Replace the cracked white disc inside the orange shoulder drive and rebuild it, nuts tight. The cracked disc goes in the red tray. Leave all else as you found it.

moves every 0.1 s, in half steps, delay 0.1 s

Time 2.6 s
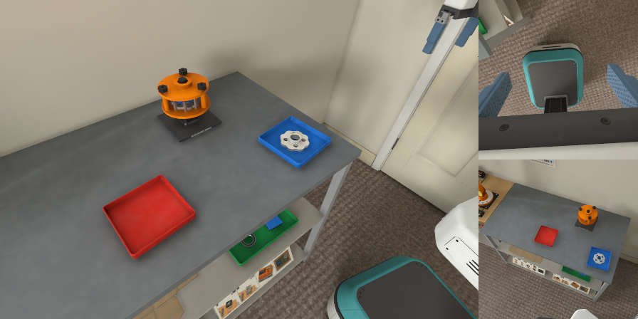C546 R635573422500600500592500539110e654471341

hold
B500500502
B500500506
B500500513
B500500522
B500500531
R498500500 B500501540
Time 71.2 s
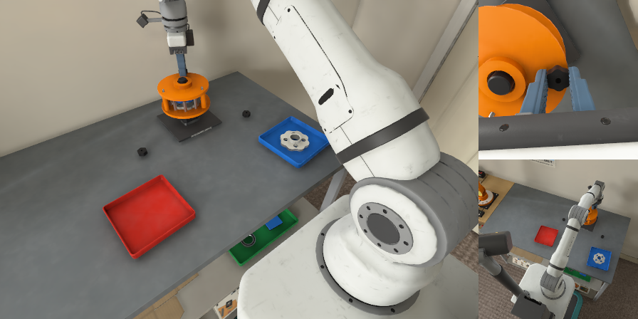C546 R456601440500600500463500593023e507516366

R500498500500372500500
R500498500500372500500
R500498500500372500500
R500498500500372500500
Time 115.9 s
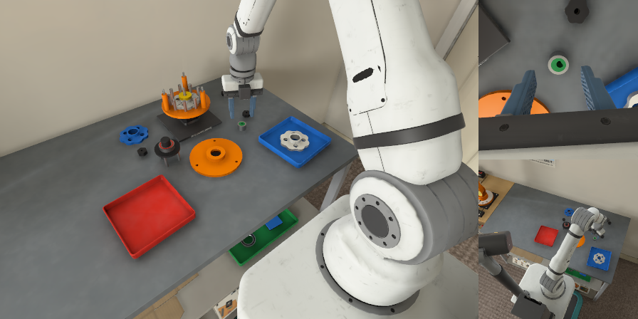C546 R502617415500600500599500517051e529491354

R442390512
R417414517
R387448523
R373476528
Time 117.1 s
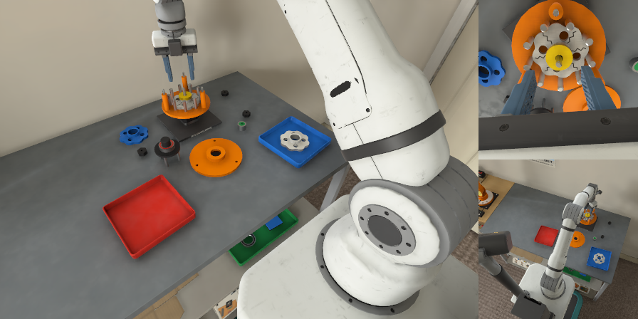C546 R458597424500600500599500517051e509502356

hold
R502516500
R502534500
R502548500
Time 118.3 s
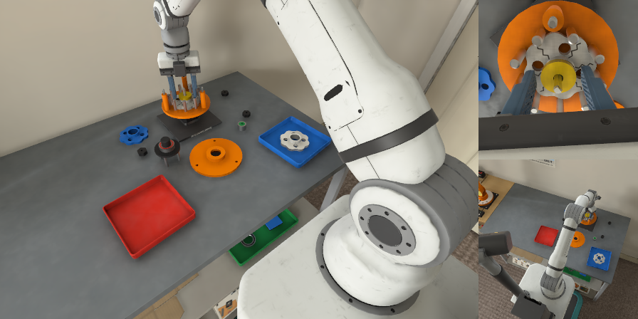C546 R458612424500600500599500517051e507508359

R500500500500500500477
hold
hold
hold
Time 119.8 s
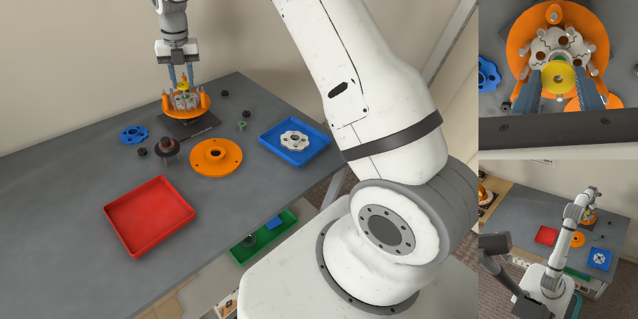C546 R458602424500600500599500517037e509504357

R547462527
R580484546
R606502560
R617526566
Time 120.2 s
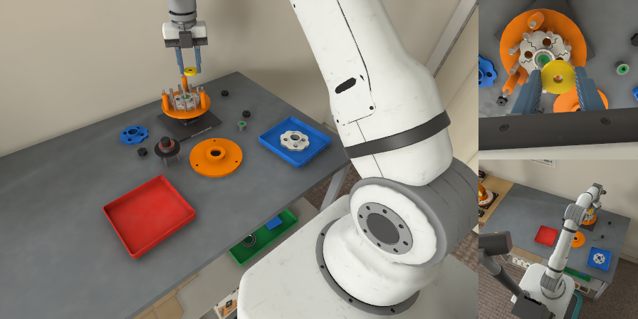C546 R469594431500600500599500517037e517500359

R615550564
R597582554
R579606544
R555624530
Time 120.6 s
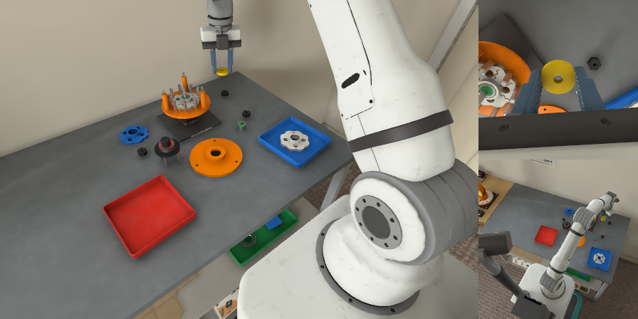C546 R489603442500600500599500517037e523504365

R535626520
R516610510
R507586506
R502556500
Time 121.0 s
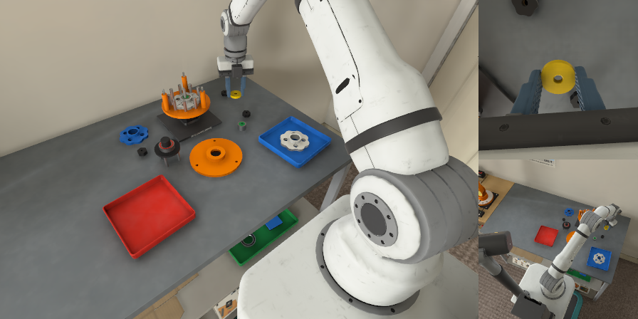C546 R497627447500600499599500517037e525516375

R500534500502500500514
R500514500
R500504500
hold
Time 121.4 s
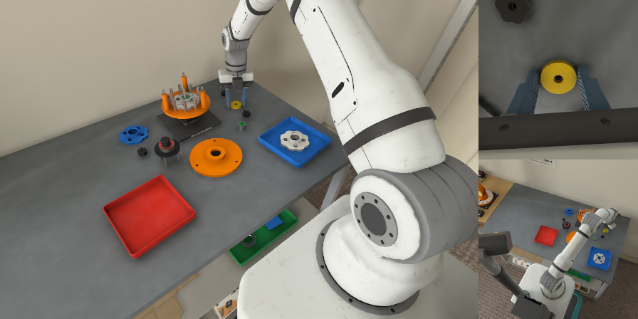C546 R497635447500600500598500517048e524520377

hold
hold
R500478500
R500452500500500500494
R500416500
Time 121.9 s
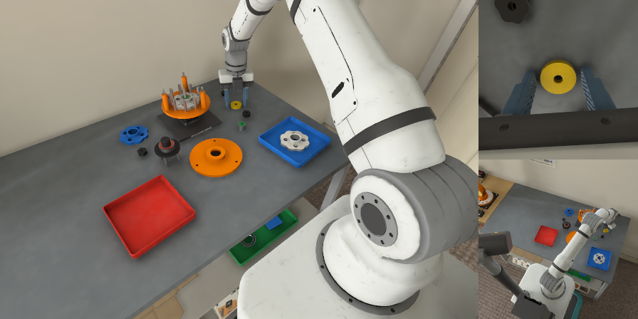C546 R497633447500600500598500517051e524518376

R498392498
R489374494
R476370487
R451386473
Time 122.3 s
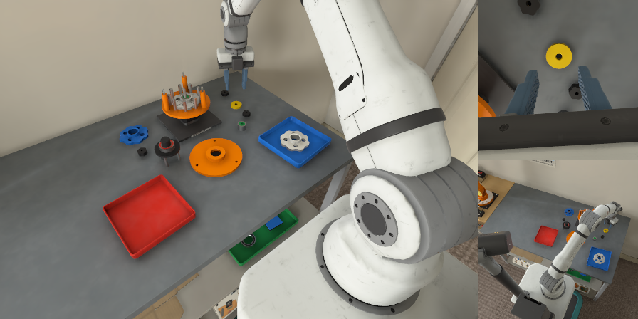C546 R496611446500600501599500517045e526506369

R427410458
R402446444
R389472437
R385494434
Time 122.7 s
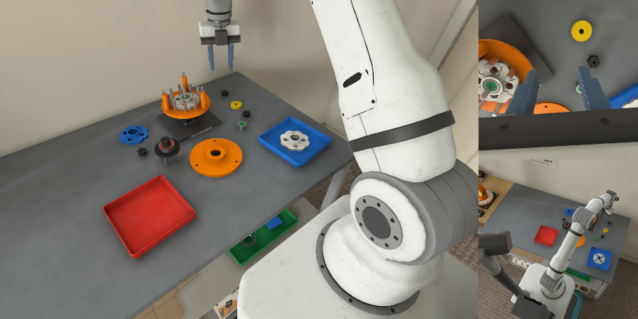C546 R480595437500600501599500517045e519500360

R393504438
R414512451
R440514467
R471510483
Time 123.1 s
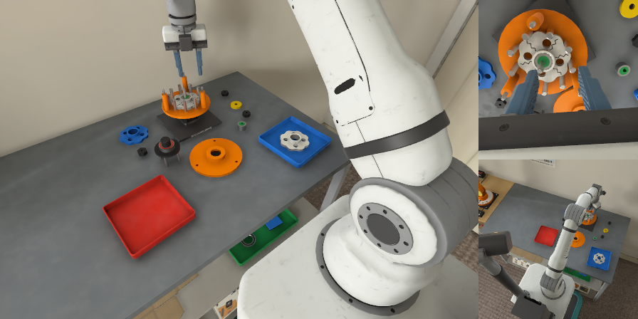C546 R461596426501600501599499517045e510502356

R489504494
hold
hold
hold
R502518500
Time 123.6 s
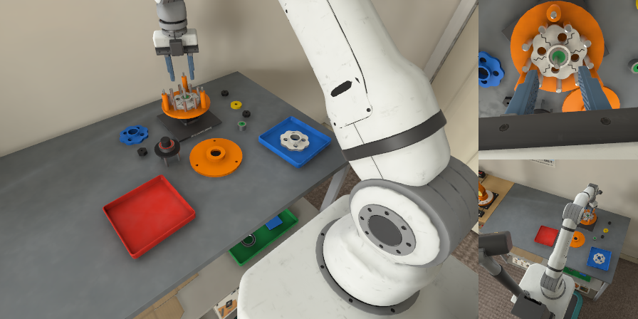C546 R458597424500600500599500517045e510502356

R502538500
R502554500
R500556500
R500552498
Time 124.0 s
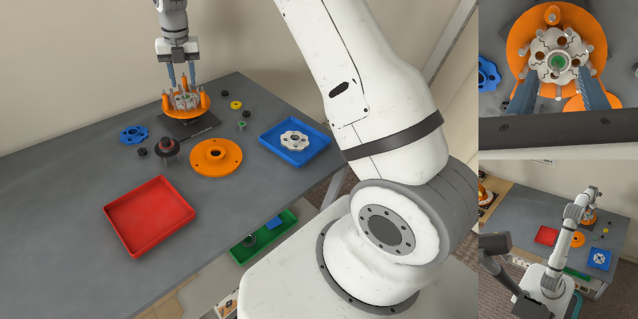C546 R458605424500600500599500517045e508505358

R500548498
R500536500
R500526500
R500512500
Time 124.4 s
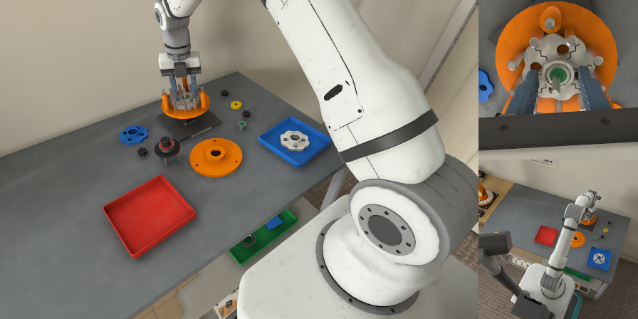C546 R458614424500600500598500517045e507509360

hold
hold
R500500500500500500480
hold
hold
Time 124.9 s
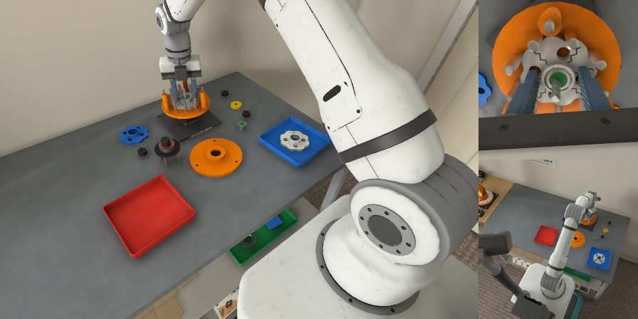C546 R458615424500600500598500517045e507509360

hold
hold
hold
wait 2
R500484500
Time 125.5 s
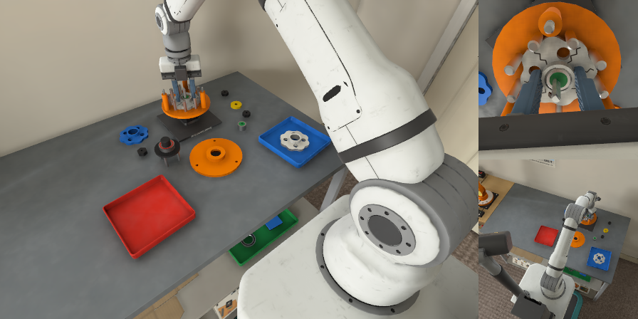C546 R458615424500600500599500517036e507509360

R500468500
R500456500
R500454498
R500448500
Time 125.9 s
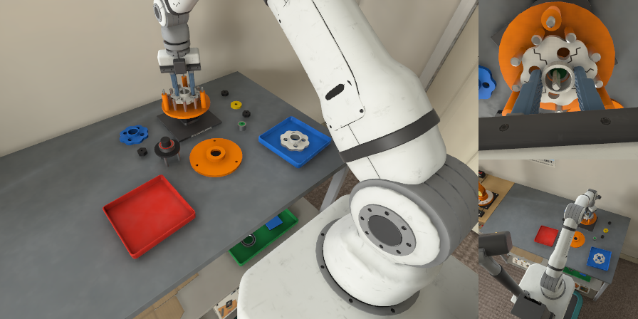C546 R458608424500600500598500517036e508506358

R500440500
R500436498
R500438492
R495448466
